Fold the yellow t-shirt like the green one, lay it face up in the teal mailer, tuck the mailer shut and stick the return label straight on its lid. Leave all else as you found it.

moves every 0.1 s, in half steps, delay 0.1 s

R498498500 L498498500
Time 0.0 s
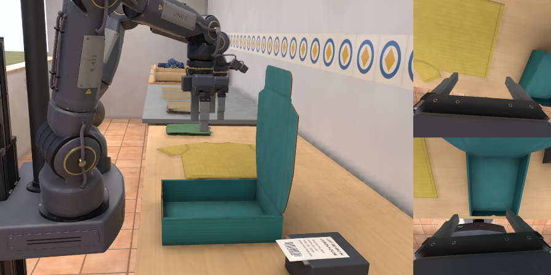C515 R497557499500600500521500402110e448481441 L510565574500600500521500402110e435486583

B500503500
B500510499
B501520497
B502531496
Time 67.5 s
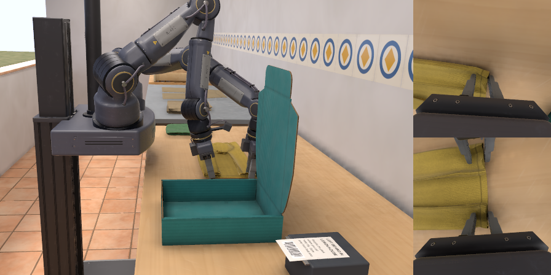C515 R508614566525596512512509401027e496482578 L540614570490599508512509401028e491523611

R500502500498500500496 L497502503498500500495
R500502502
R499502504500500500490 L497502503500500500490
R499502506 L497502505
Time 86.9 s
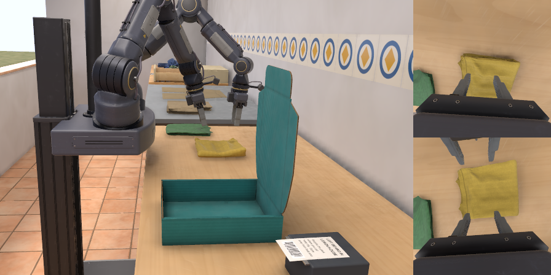C515 R500588644525596510512507401055e458466601 L532588648490599507512508401053e484477662

R505498437518500502500 L506498435516500502500
R501498469 L501498469508502500503
hold
hold
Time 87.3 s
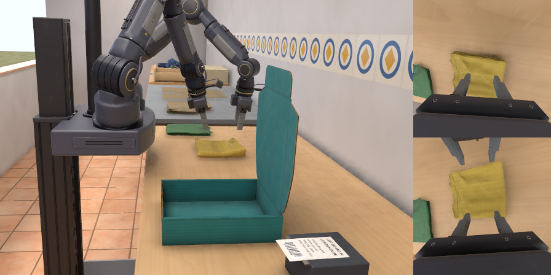C515 R502588633524595520511518402055e463463593 L534587638489598516512518402053e485479653

hold
hold
hold
hold
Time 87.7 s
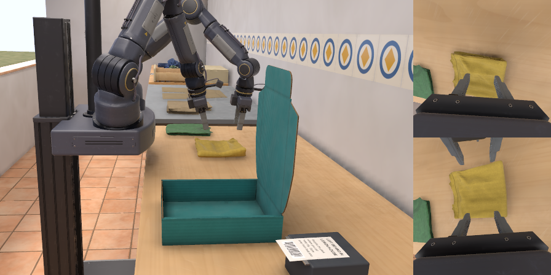C515 R502588634524595520512517402055e463463593 L533587638489598516511517402056e485479653

R500512475500500498497 L498512477502500500497
R503526453502500499495 L499524454502500500495
R505532446504500501500 L501532447504500501500
R503532453504500501500 L501534455504500499497
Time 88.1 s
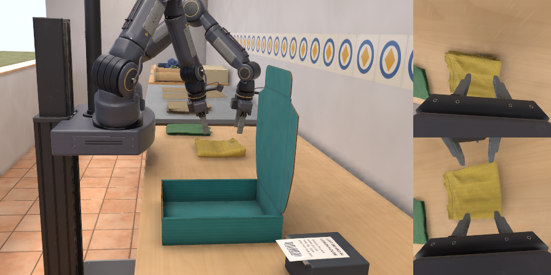C515 R502591628524595521512518402055e465464593 L534591632489598517511519402051e487481650

R501536463502500500495 L498536467
R501538473502500500500 L498538475502500500500
R498542483 L500542484
R497548487 L499548487
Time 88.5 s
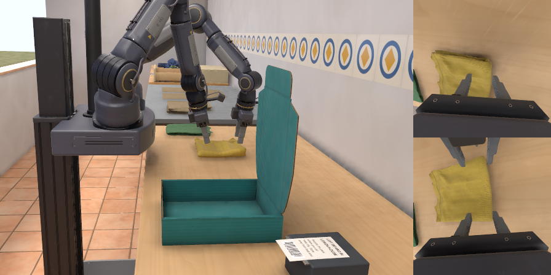C515 R503601620523595523512521403048e473469594 L534600625488597520511521403048e491489641

R498546493 L498546493e517532496
R499540496 L497540497
R499532498 L499532498
R499522498 L499522498
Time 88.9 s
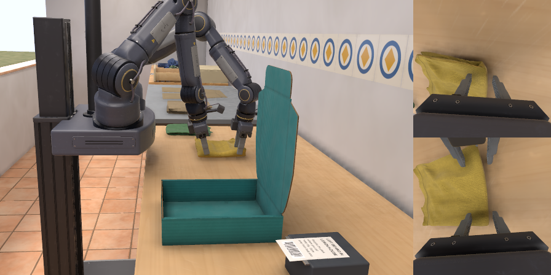C515 R503609619523595523512520403048e477475599 L534609624488597520511521403048e494494640

R498516500 L498516500
R498512500 L498512500
R498510500 L498508500
R500506500 L498506500
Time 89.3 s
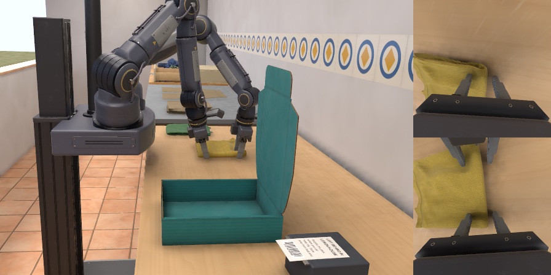C515 R503612619523595523512520403048e478479602 L534612624489597520511521403048e495497639

hold
hold
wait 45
R500502502500500498495 L498500501500500500495
R499502504500500498490 L498502501500500500490
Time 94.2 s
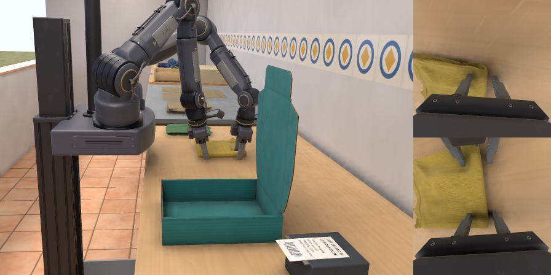C515 R503613619523595523511520403048e479480603 L534613624489597520511521403048e495498639

L497502503
R499502506502498500485 L497502503500500500485
R498502508 L499500504
R497502503500500500494 L500500502500500498494
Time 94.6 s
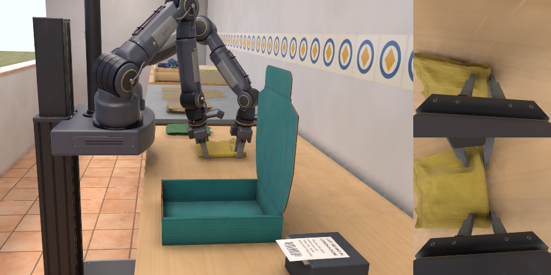C515 R503613620523594523512521403033e479480603 L534613624489597520511521403033e495497640

R497500505 L499500504
R497500505500500500495 L497500503500500500494
R497500505 L499502506
R497502503500500500494 L499502504498500500495
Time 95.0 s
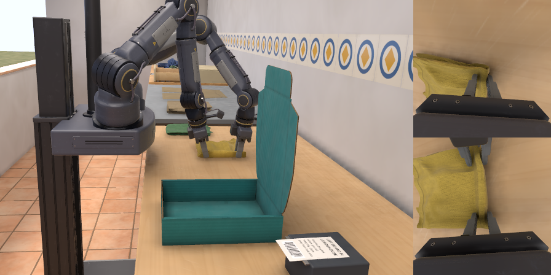C515 R503613621523594523512521403022e478480604 L534613625489597520511521403022e495497640

R497502505 L499502506
R497502505500500500494 L497502505500500500493
R497502505 L499502506
R497502505500500500495 L499504504500500500495
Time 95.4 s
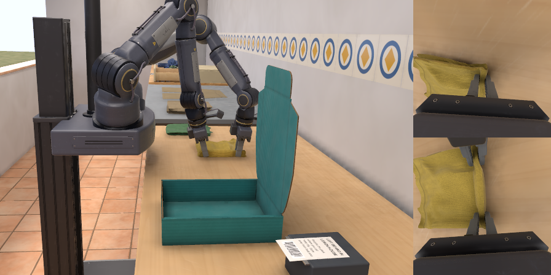C515 R503613622524594523512521403013e478480604 L533613626489597520511521403013e495497641

R497502505 L497504503
R497504503 L497504503
hold
R498504501498500500497 L497504503500500500497
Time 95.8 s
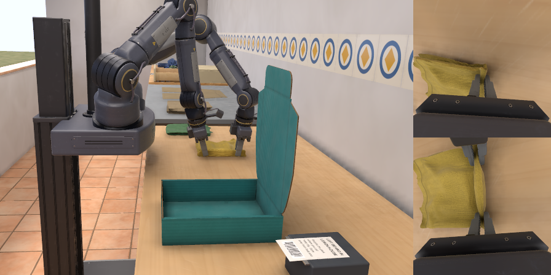C515 R503613623524594523512521403008e477480605 L534613627489597520511521403009e495497641

hold
R500504502
L499504504
R497504503
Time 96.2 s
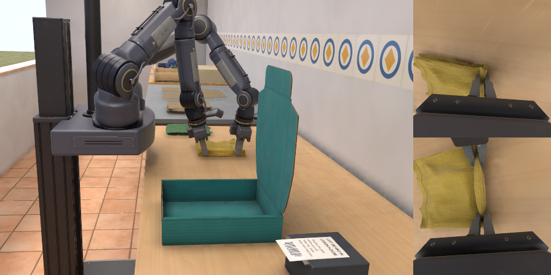C515 R503613623524594523512520403007e477480605 L533613627489597520511521403008e495497641

L497504505
hold
hold
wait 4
R496492507 L498490508
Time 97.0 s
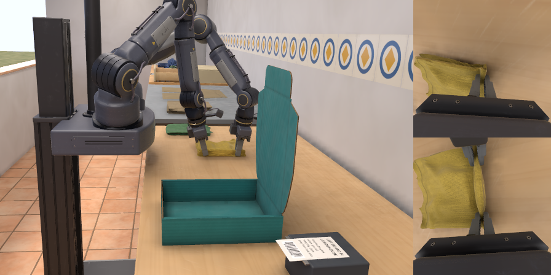C515 R503613623524594523511520403007e476480605 L533613627489597520511521403008e495496641

R497478512 L497478512
R497470514 L497470512498498500500
R495466513 L498466510
R495466511498500500500 L497464512498500500500
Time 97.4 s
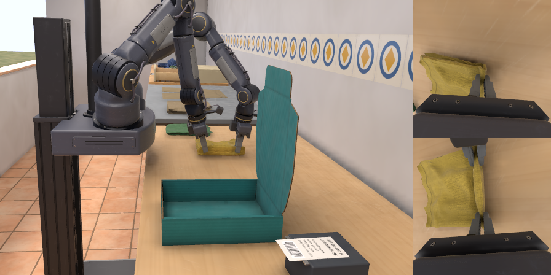C515 R502608625524594522512520403007e473475603 L533608630489598519512520403008e493492644

R497464512 L497464512
R497464512498500500500 L497464512498500500500
R497462514 L497462512498500500500
R497462514498500500500 L497460512498500500500
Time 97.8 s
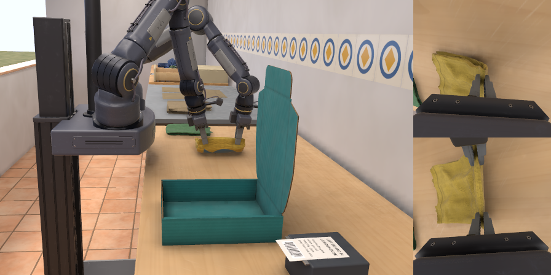C515 R502601628524595521512519402007e468470600 L533601632489598518512519403008e490486648

R495462511496500501500 L497460512498500500500
R495458511 L497458514496500499500
R497456514496500499500 L497458514496500499500
R496454517496500499500 L498454516496500499500
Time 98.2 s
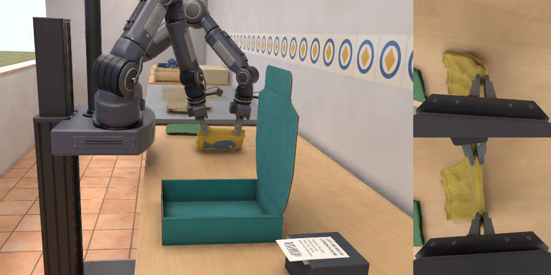C515 R502594630524595519511517402007e465466597 L532593635489598516512517402008e488482651

R496454517494500499500 L496452517494500500500
R496452517494500499500e480482481 L496450517494500500500
R496450517494500499500e483482479 L496450516494502499500
R497448514494500500500e480484481 L499450514494500499500
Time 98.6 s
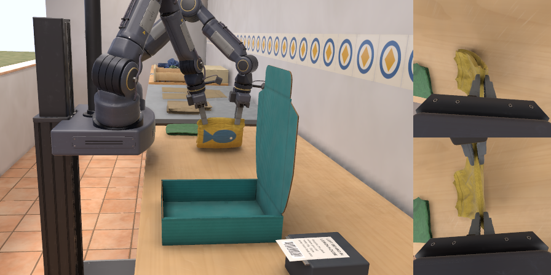C515 R501582635525596515512512401007e458460592 L532582639490599511512512402008e481474658

R495450511494500500500e480486483 L497450514494500500500
R498454510494500499500e484488483 L498452510494500500500
R499454506494500499500 L499454506494500499500
R498458501494498499500 L498458501496500499500
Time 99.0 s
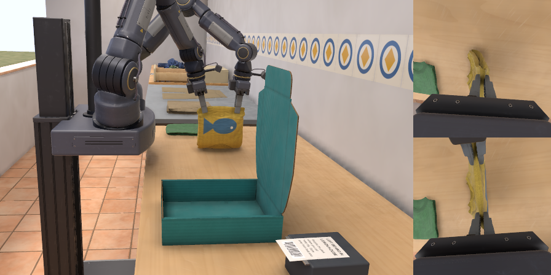C515 R501572637525596511512508401007e453457588 L532572641490599506512508401008e476470663

R497456497494496499500 L497456497496498499500
R496456491494494499500 L497454495496494499500
R497456489496494501500 L497454497494492499500
R497458487496492501500 L497456497494492499500
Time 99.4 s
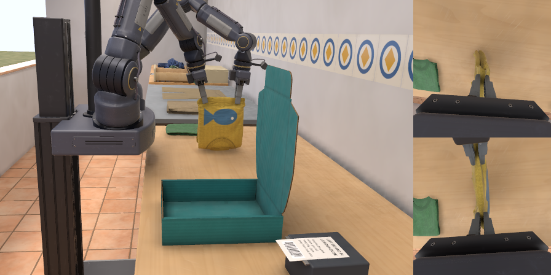C515 R501564637526596508514504401007e451455584 L531564641491600504514505401008e473467665

R498460485496490499500 L497460497496490499500
R496462483496488499500 L495464497496488499500
R494468482496488499500 L493468496496488499500
R496474483496488499500 L493472496498488500500
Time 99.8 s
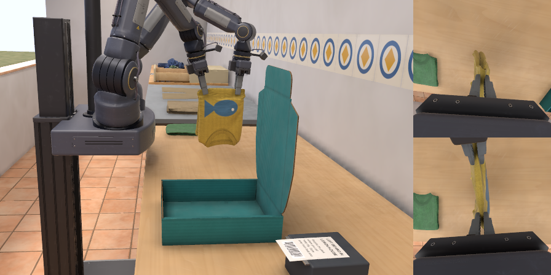C515 R500556634525597507521501402007e450453577 L531555641492600499521501402008e469464666

R496480483498486500500 L493478496500488500500
R498486483498486500500 L495486497500486500500
R498488483500488500500 L495490495500486500500
R498490483500488500500 L493490496500488500500
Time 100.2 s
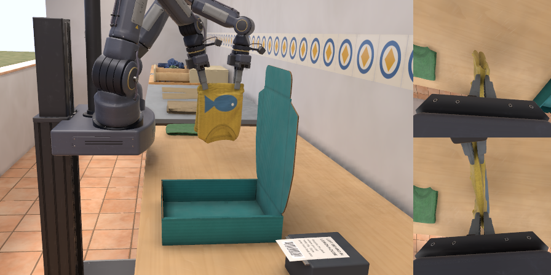C515 R500551630525597508532499405007e450451570 L530551640492600498532500405008e466463666

R496492483500486500500 L492490498500488500500
R496492483500484500500 L492492498500486500500
R498492483500484500500 L492492498500484500500
R498492483500484500500 L490492498500484500500
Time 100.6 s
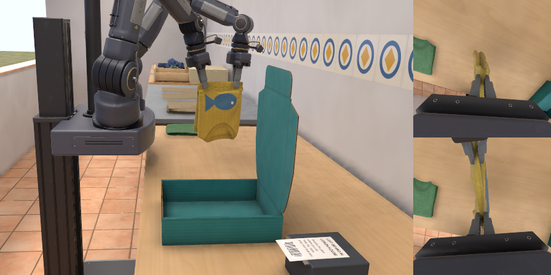C515 R500549627524597510540500408007e450450565 L529549640492600497540500408008e465462666

R499492481500484500500 L490492498500484500500
R499492481500484500500 L491492496500482500500
R499494481500484500500 L491492496500482500500
R499492479500482500500 L490492498500482500500
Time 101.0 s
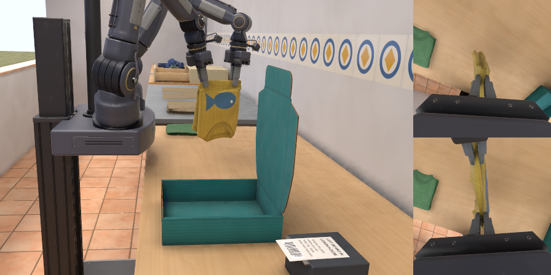C515 R500548623522597514552500415007e450450558 L527548639492600496552500415008e462460666

R500492482500482500500 L490492500500482500500
R500494482498480500500 L488492497500480498500
R501496480498480500500 L486494497500480498500
R501494480500480500500 L486494497500480500500
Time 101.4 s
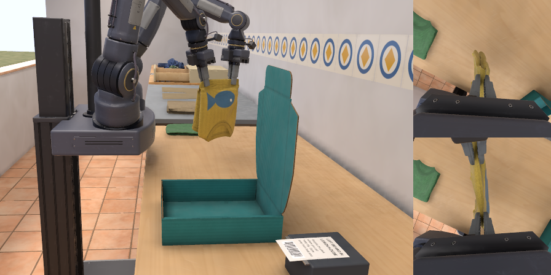C515 R501547619520597516562500421007e450450554 L525546639493600495562500421008e460459666

R501494480500478500500 L486494497500478500500
R501494480500478500500 L486494497500478500500
R502494482500480500500 L486494497500480500500
R501496488500488500500 L490496498500488500500
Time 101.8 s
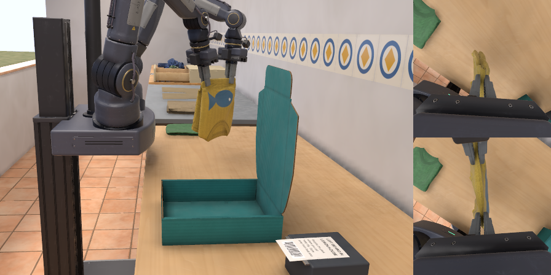C515 R501546615518597519573500432006e450450549 L523546638494600494573500432008e458457666

hold
hold
hold
hold
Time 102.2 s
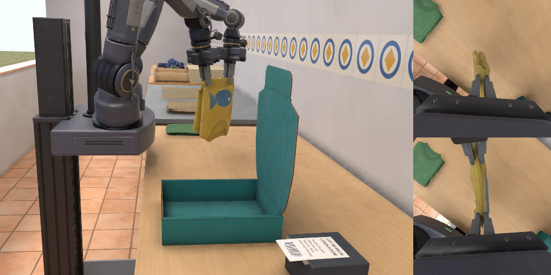C515 R502545614517597520577500436006e451450548 L522545638494600493577500436008e457457666

L498498500500498500500
L498500501
hold
R498498500500498500500
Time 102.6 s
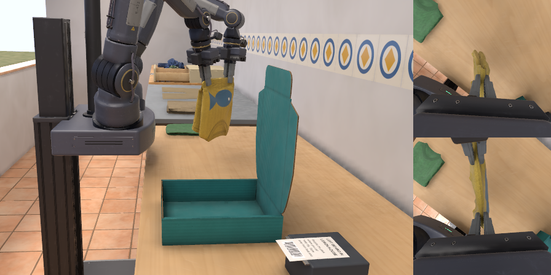C515 R502545614517597520577500436006e451450548 L522545638494600493577500436008e457457666

hold
hold
hold
hold
R500498492500490500500 L492496498500490500500
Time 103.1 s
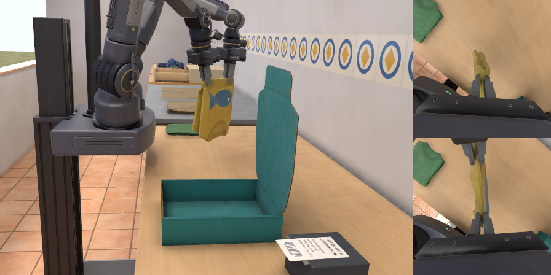C515 R502545614516597520577500436006e451450548 L522545638494600493577500436008e457457666

R502496482500480500500 L486494497500480500500
R503496478500476500500 L483494496500476498500
R503496480500476500500 L483496494500476498500
R503496480500476500500 L481496495500476500500
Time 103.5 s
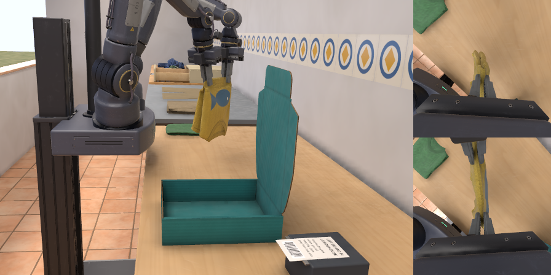C515 R503545610513597522586500449006e451451544 L519545637496600492586500449008e453455666

R505496481500476500500 L481496493500474500500
R507496481500474500500 L481496493500474500500
R507496481500472500500 L481496493500474500500
R507496481500472500500 L479498493500472500500
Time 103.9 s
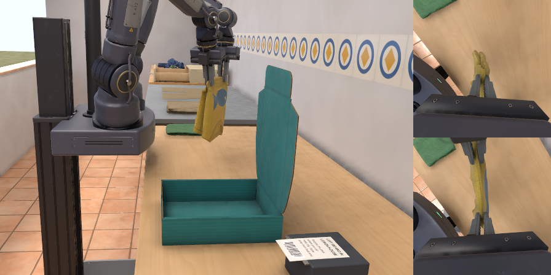C515 R505544606508597524594500467006e451451541 L515544636497600492594500466008e450454666

R507496481500472498500 L478498490500470500500
R506498483500472498500 L478496490500472500500
R508498484498470500500 L476496490500472500500
R510498484498470500500 L476498488500470500500
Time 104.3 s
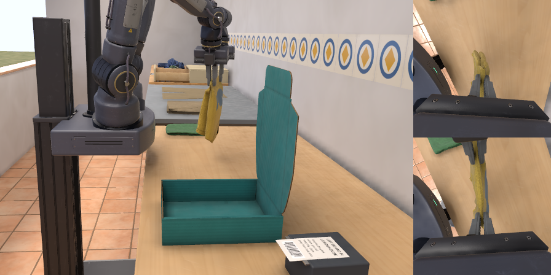C515 R506544603504597526599500484006e452452540 L511544634499600491599500484008e447453666

R510498484500470500500 L477498486500470500500
R508498485500470500500 L477498486500470500500
R507498487500472500500 L478498488500470500500
R504498493500482500500 L485498492500480500500
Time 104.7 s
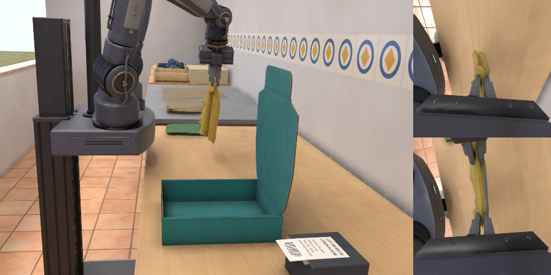C515 R509544599498597526600500509006e455453540 L506544631501600491600500509008e442451666

R501500496500492500500
hold
R498498500
hold
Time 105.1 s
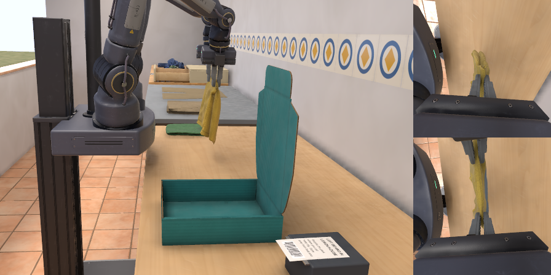C515 R509544599497597526599500512006e456453540 L506544630501600491599500512008e441451666

hold
R498498501
hold
hold
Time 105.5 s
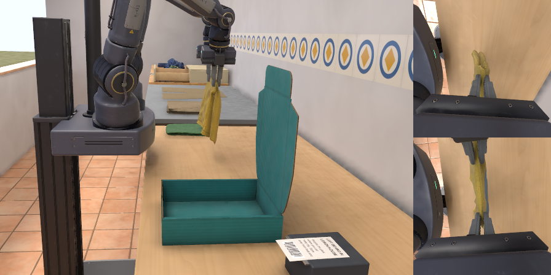C515 R509544599497597526599500512006e456453540 L506544630501600491599500512008e441451666

hold
hold
hold
hold
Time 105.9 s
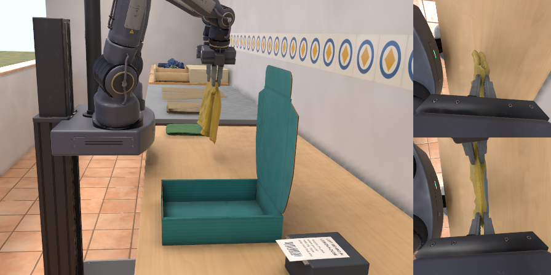C515 R509544599497597526599500512006e456453540 L506544630501600491599500512008e441451666

hold
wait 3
B499497500
B498491500
B496482500
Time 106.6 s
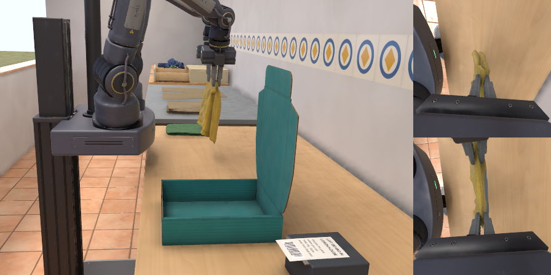C515 R509544599497597526599500512006e456453539 L506544630501600491599500512008e441451665

B494474501
B492466501
L497498497 B491459501
B490453501
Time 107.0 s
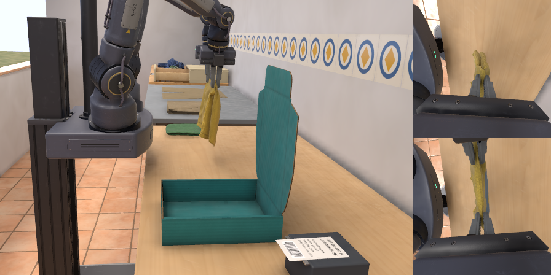C515 R508544586497597526599500512006e454453524 L504544618501600491599500512008e439451650

B488447501
B487442501
B486437501
B485433501
